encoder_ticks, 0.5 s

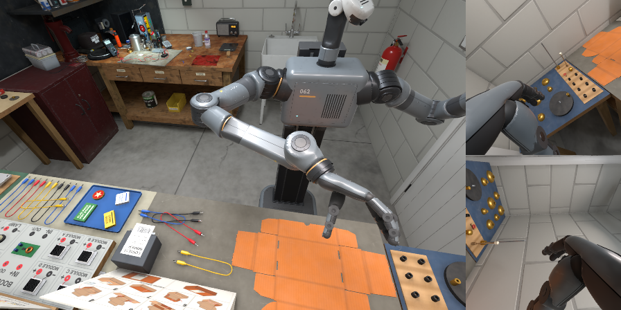R joints 76 61 -72 111 24 -25 20, 666 13 370, 82 11 -56, 11 93 35, 96, tips 17 -13 122, 29 106 123, 6 107 125, -18 107 121. L joints -19 57 58 133 79 -101 10, 359 490 331, 0 0 -100, -100 0 0, 96, tips 17 13 122, 29 -106 123, 6 -107 125, -18 -107 121. Torso joints 718. Base. Camera 920 -190 831, -70 -15 -70, -16 99 -4
2914,2741,1229,3313,2319,1760,2277,96,17,-13,122,29,106,123,6,107,125,-18,107,121,1836,2694,2712,3559,2952,901,2165,96,17,13,122,29,-106,123,6,-107,125,-18,-107,121,718,0,0,2048

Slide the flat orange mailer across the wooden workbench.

2801,2837,1323,3385,2631,1451,2531,96,17,-13,122,29,106,124,6,107,125,-18,107,121,1839,2698,2715,3556,2956,898,2167,96,17,13,122,29,-106,123,6,-107,125,-18,-107,121,714,0,0,2048
